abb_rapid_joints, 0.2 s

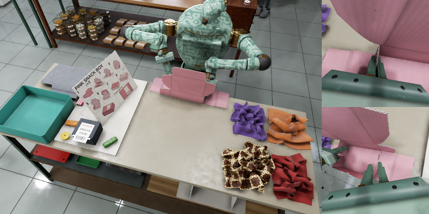R joints 123 59 -81 128 -116 82 29, 543 -155 924, 46 39 -80, 40 -89 -21, 15. L joints 121 32 -99 120 -156 96 58, 610 93 836, 66 -3 -75, -9 -100 -3, 3. Torso joints 112. Base. Camera 1585 67 1927, -60 -16 -78, -25 97 0
T_ROB_R: MoveAbsJ [122.9,58.9,-80.9,128.3,-116.2,81.8,29.4], vmax, fine, tool0;
T_ROB_R: g_MoveTo 15.5;
T_ROB_L: MoveAbsJ [120.7,32.2,-99.0,119.5,-155.7,96.1,58.2], vmax, fine, tool0;
T_ROB_L: g_MoveTo 2.6;
Set_torso [112.5];
Set_base [0.0,0.0,0.0];

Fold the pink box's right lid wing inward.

T_ROB_R: MoveAbsJ [118.9,68.8,-79.1,131.2,-117.4,68.8,16.6], vmax, fine, tool0;
T_ROB_L: MoveAbsJ [120.6,31.1,-101.5,120.1,-159.6,97.1,59.5], vmax, fine, tool0;
T_ROB_L: g_MoveTo 0.0;
Set_torso [111.7];
Set_base [0.0,0.1,0.0];
